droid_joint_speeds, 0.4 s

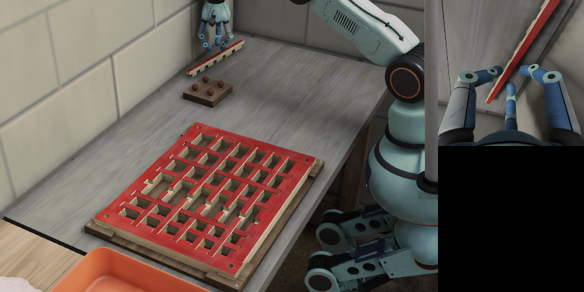R joints 27 51 43 5 77 -8, 581 -302 59, -1 1 -100, 94 -34 -1, 34, tips 0 -25 147, 22 13 147, -21 12 147. Torso joints 166. Base. Camera 24 1354 889, 26 -78 -58, -95 -31 0

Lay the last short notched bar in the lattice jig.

[0.00, 0.02, 0.00, 0.00, -0.02, 0.00, 0.76, 0.000, 0.000, 0.000, 0.000, 0.000, 0.000, 0.000, 0.000, 0.000, 0.000, 0.000, 0.000, 0.000]
